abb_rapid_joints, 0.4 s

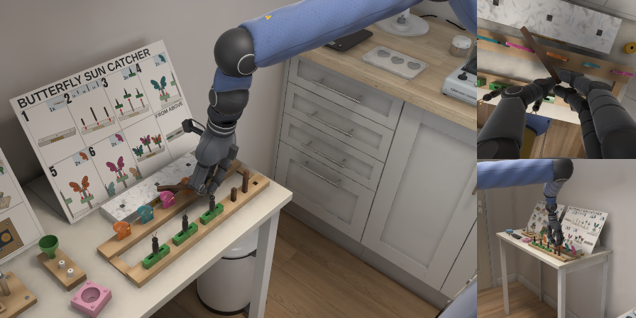R joints 98 16 -109 101 -65 -5 -124, 757 75 68, 16 10 -98, 48 -88 -2, 0, tips 0 -12 176, 15 12 178, -15 4 177. Torso joints 736. Base. Camera 10 489 844, 65 -43 -63, -52 -85 6
MoveAbsJ [97.9,16.2,-109.4,101.2,-65.1,-4.5,-124.0], vmax, fine, tool0;
g_MoveTo 0.0;
Set_thumb [0.0,-11.9,175.9];
Set_index [15.2,12.2,178.0];
Set_middle [-15.2,4.5,176.6];
Set_torso [735.6];
Set_base [0.0,0.0,0.0];

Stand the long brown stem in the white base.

MoveAbsJ [99.6,16.5,-108.2,102.1,-66.5,-2.9,-123.3], vmax, fine, tool0;
Set_thumb [0.0,-8.2,174.3];
Set_index [15.2,6.3,175.9];
Set_middle [-15.2,4.2,176.6];
Set_base [-0.2,0.2,0.0];
